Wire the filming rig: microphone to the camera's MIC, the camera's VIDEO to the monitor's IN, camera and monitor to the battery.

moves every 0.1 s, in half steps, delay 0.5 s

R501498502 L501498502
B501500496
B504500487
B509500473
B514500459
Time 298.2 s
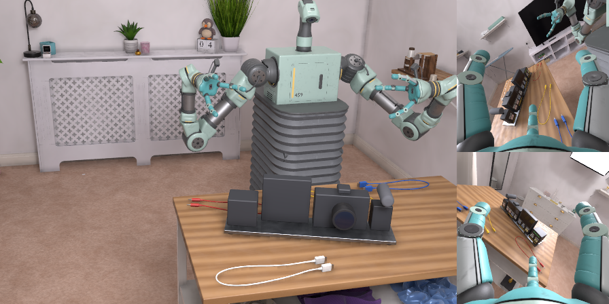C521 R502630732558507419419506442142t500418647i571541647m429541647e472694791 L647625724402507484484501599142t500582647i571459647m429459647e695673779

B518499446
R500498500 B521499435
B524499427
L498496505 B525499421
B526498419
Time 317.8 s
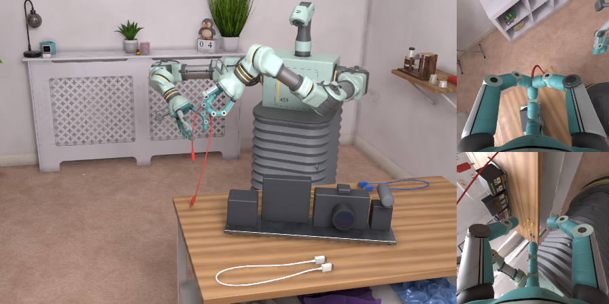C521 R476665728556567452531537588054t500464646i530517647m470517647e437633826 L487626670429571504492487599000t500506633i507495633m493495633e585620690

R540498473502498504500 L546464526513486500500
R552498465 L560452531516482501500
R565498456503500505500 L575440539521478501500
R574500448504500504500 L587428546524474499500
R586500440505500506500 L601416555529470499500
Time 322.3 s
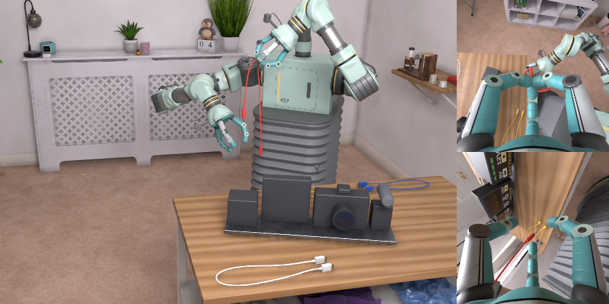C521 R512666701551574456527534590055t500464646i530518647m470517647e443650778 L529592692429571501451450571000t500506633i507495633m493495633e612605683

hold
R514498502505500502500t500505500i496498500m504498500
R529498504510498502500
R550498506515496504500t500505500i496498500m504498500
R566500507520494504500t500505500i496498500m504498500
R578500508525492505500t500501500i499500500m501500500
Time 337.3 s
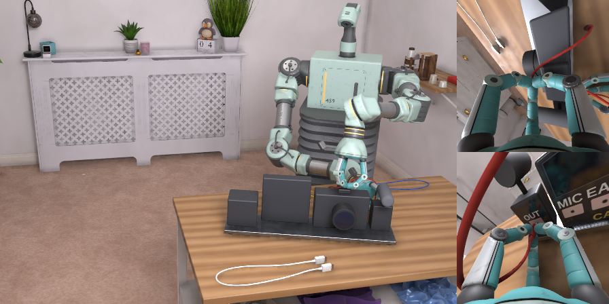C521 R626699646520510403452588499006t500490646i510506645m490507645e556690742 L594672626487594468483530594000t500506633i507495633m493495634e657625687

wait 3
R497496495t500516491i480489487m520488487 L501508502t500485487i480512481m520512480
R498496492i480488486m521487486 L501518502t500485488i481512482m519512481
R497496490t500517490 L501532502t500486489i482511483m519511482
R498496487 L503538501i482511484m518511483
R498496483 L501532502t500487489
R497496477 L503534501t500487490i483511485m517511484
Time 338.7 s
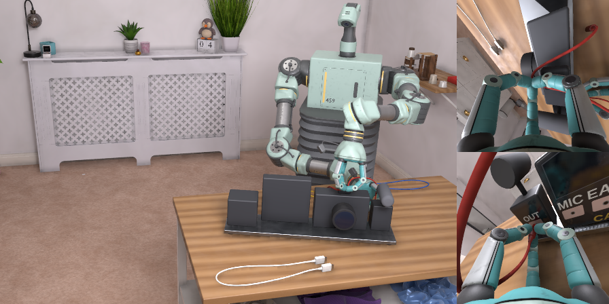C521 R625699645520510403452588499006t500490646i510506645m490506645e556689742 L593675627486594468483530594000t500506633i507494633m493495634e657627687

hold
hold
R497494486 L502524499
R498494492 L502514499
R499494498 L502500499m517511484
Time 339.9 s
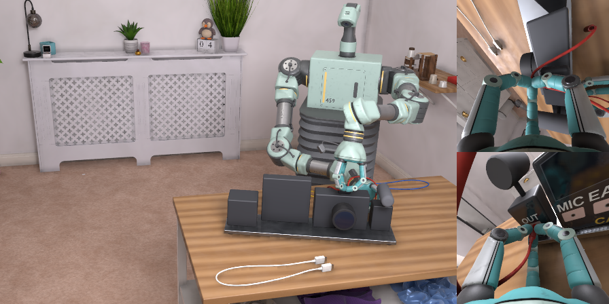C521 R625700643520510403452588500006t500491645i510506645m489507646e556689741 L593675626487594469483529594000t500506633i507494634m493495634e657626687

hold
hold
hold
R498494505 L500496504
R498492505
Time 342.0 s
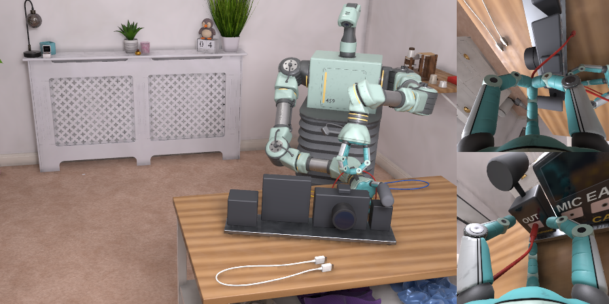C521 R625699645520516403453588505060t500458646i531518647m468518647e555688741 L596660632484594469479527594000t500506633i507495634m493495634e665617686

R436450587533504477500t500503500 L513464563520480532500
R425446584542506468500t500502500 L517470561523480533500
R417446572548508463500 L519476557526478534500
R414448560557508458500t500501500 L524484557528478535500
R410448549565510455500 L528490557532476538500
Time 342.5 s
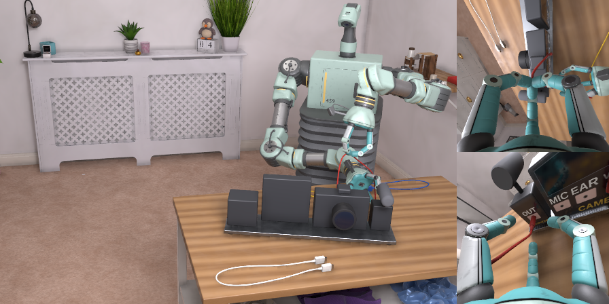C521 R621695656520526406457589516058t500461647i531518647m469518647e547690745 L598649642473593475467516593000t500506634i507495633m493495634e675617686

R409446543567510451500 L532492560532476538500
R409446538571510449500 L534494559532476538500e558582514
R414448529571510449500 L532494556530478534500
R419454518569508450500 L529496550527480531500
R435462503564508453500 L526496543524484526500
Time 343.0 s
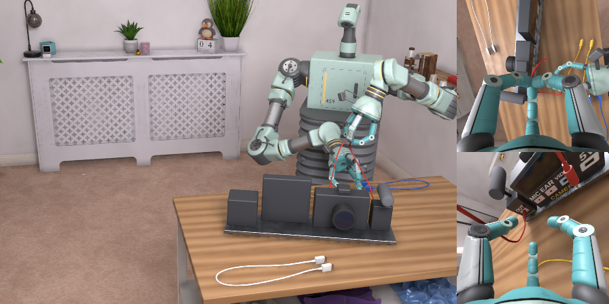C521 R606687670525549416479587544056t500464647i531518647m469518647e535688749 L601645654455588485453492588000t500506634i507495633m493495634e687625686

R449470492555508457500 L522498536520486522500
R468478480544506467500 L517498530515490517500
R481484476534504474500 L513498522511492513500
R490492480 L507498514506496508500
hold
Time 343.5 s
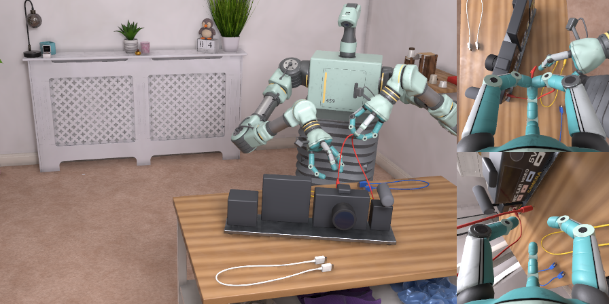C521 R590678677540571442508560580055t500464647i531518647m469518647e519673747 L606644664437577493446463575000t500506634i507495633m493495634e698640689

hold
hold
hold
R501496502500500500500
L501496502
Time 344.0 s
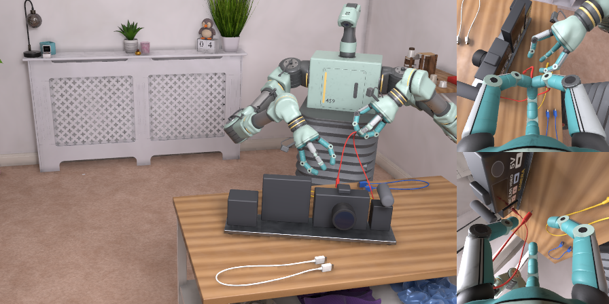C521 R585675673553575460521534592055t500464647i531518647m469518647e516666745 L609644669430571495446451568000t500506634i507495633m493495634e702645692

hold
hold
hold
hold
hold
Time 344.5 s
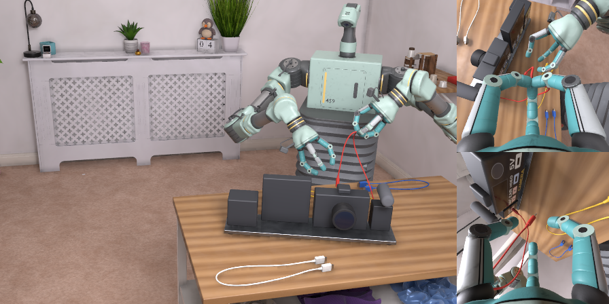C521 R584675673554574460521534592055t500464647i531518647m469518647e516666745 L609644669430571496446450568000t500506634i507495633m493495634e702645692

hold
hold
hold
hold
hold
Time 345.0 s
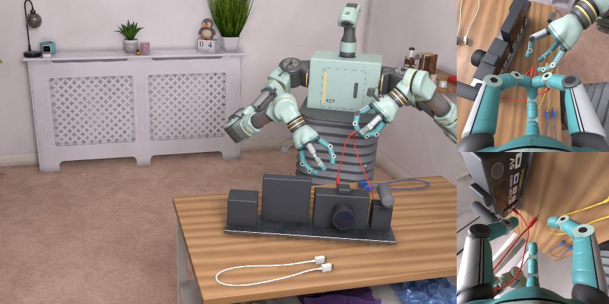C521 R584675673554575460521533592055t500464647i531518647m469518647e516666745 L609643669430571496446450568000t500506634i507495633m493495634e702645692

hold
R507504501504500503500t500505500i496497500m504497500
R518512500508498507500
R532522497515494513500t500505500i496498500m504497500
R545530496519492515500t500505500i496498500m504497500
R549534491520490517500t500504500i496498500m504498500e556480450
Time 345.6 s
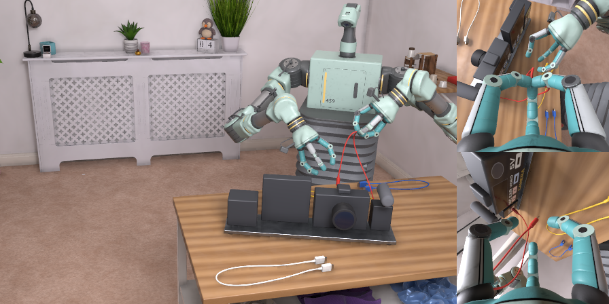C521 R584675673554574460521533592055t500464647i531518647m469518647e516666745 L609643669430571496446450568000t500506634i507495633m493495634e702645692

R552534488520492517500t500501500i499499500m502499500
R547530483516492514500t500506498i493496497m508496497
R540526482512494510500t500501500i498499500m501499500
R532520484508496507500t500505498i495497498m506497498
R522512487t500498501i501501501m498501501
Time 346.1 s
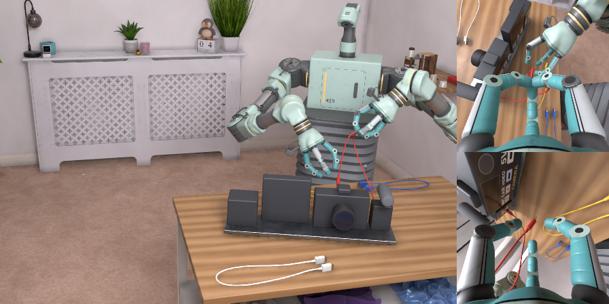C521 R590680672549581469516526595041t500472647i525515646m475514647e521663739 L609643669430571496446450568000t500506634i507495633m493495634e702645692

R514506493
R505502497501500502500
R503498501m498501501
Ri501500501
hold
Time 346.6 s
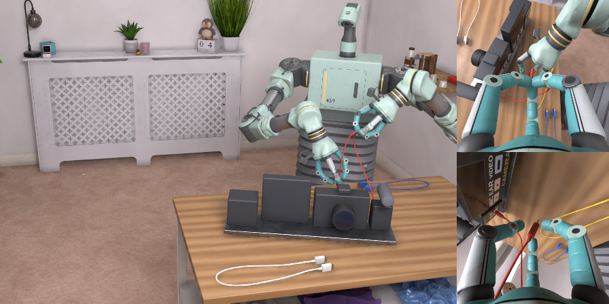C521 R598685669544587479510519598031t500476645i521512645m480511645e531661732 L609643669430571496446450568000t500506634i507495633m493495634e702645692

hold
hold
hold
R498498501
R498500501
hold
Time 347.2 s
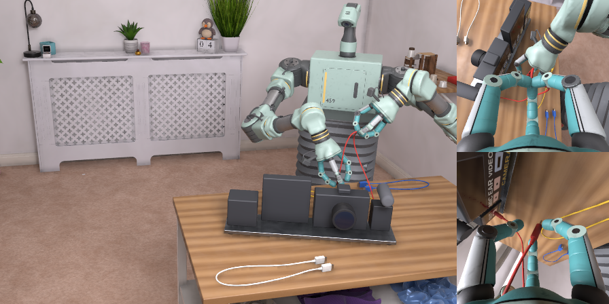C521 R599686668544588479510519598037t500474647i523513647m477513647e532660731 L609643669430571496446450568000t500506634i507495633m493495634e702645692

hold
hold
R495494507504500504500
R492490511511500508500
R492488511511500508500
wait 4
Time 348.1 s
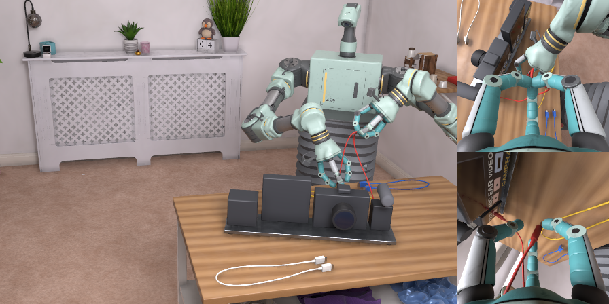C521 R599686668543588480510518598037t500474647i523513647m477513647e532659731 L609643669430571496446450568000t500506634i507495633m493495634e702645692

R498496505503500501500t500505500i495497500m505497500
R499494507504500500500
Rt500505500i495497500m505497500
Rt500505500i495497500m505497500
Rt500505500i495497500m505497500
Rt500505500i495497500m505497500
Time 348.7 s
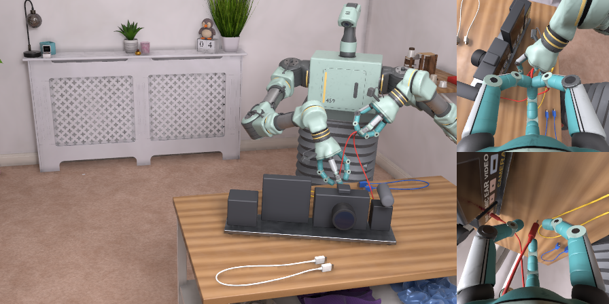C521 R598685669540590484509514599036t500474647i523513647m477513647e532657730 L609643669430571496446450568000t500506634i507495633m493495634e702645692

Rt500505500i495497500m505497500
Rt500505500i495497500m505497500
Rt500505500i494497500m505497500
Rt500500499i498499499
Rt500506497i492495495m508495495
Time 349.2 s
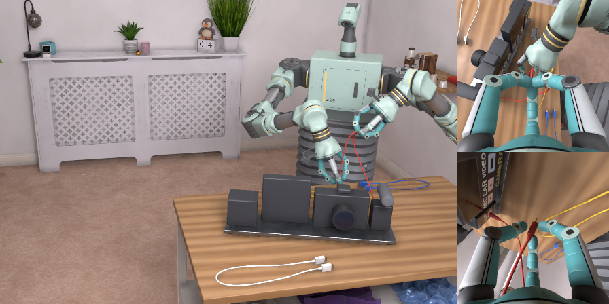C521 R598685670540590485509512599018t500483647i515509647m485508647e532656729 L609643669430571496446450568000t500506634i507495633m493495634e702645692

Rt500512494i485491490m515492490
Rt500516491i480489486m519489486
Rt500515492i481489487
Rm517490488
hold
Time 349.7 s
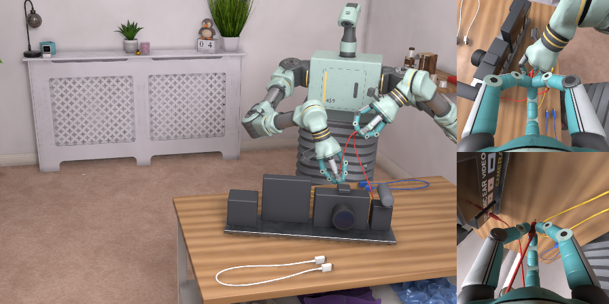C521 R598685670540590485509512599010t500486647i511506648m489506648e532656729 L609643669430571496446450568000t500506634i507495633m493495634e702645692

hold
R501496502496502497500 L497498499t500490491i485510487m515510486
R503496501492504493500 L496500496t500498495i493505493m507505492
R503498501486508489500 L496504491t500507498i503499498m497499497
R504498500479510486500 L494506487t500509499i507496499m494497499
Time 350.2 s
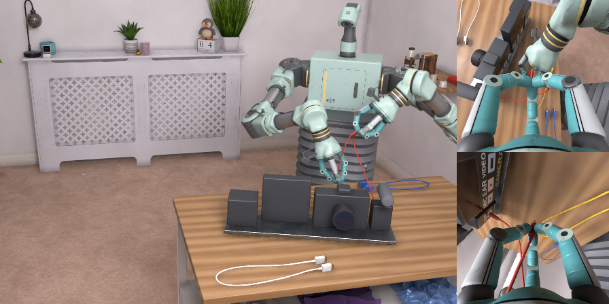C521 R598685670540590485509512599006t500488646i510506646m491505646e532656729 L609643669430571496446450568000t500506634i507495633m493495634e702645692

R506498499473514482500 L492510484t500509500i507495500m493496500
R508500498470516479500 L489514478499498498500t500505501i505497501m495497501
R508500498466516477500 L485518470497496490500t500501501
R509500496464516477500e503586552 L479524457494494483500
R510500497463514480500 L471530441488490470500t500499500
R511502495462514486500m516489488 L464540422482486460500
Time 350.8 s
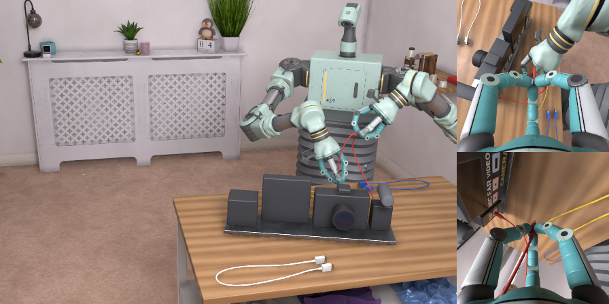C521 R599685669545586475515520597006t500488646i510506646m491505646e530662733 L608645667429571496446450568013t500515632i512493632m488493632e701645692

R513504496457510499500 L455550404476480447500
R517508494453506512500 L449558387472478438500e374428475
R521512492448502530500 L446564382470476435500e355428482
R522518491446498544500 L449564383469478437500e344432492
R523522488444498554500i482488488m516489489 L457558394472480447500e356444502
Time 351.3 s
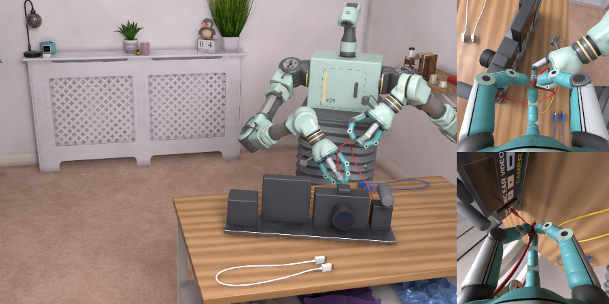C521 R601685667552570452529539588006t500488646i510506646m491505646e530677743 L604650657439579490438461568017t500516633i514492632m486492633e694640689

R523522488441496561500 L466550408476482456500e366458513
R525522488440496563500 L475540427480488470500e388472513
R525524488441496565500i481489487m518490488 L484532445487492478500e410492516
R524524486442496564500 L490526462e436502511
R523526484444496563500 L496524473495496494500e456514511
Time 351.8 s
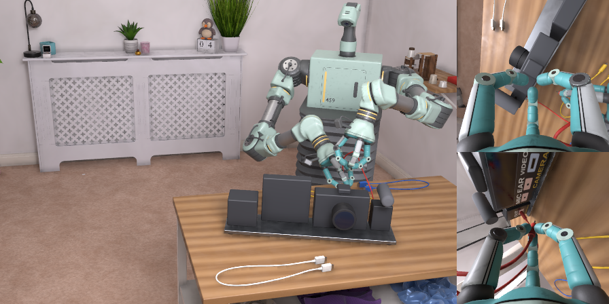C521 R604688665540559430519570569006t500488646i510506646m491505646e536687748 L595663635477592468421501561017t500516633i514492632m486492633e669627686

R520528481448496557500 L497526481496498497500e468514507
R516526479451496551500 L497524486496498497500
R510524475460498542500 L498522492
R505522475469498533500 L500518496
R502518477478498524500 L500516500
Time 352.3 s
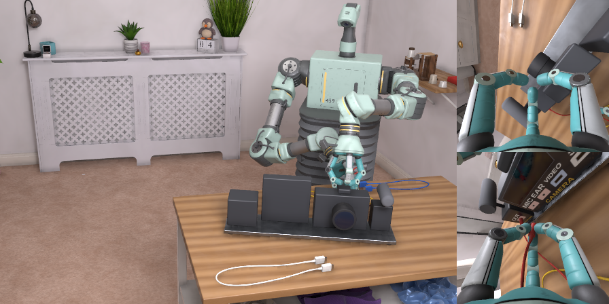C521 R608693661520540411482591537006t500488646i510506646m491505646e542693751 L592670623494591460419519555017t500516633i514492632m486492633e653624688

R500514482486498516500 L501512502
R498508487491500509500
R497502495496500504500
hold
hold
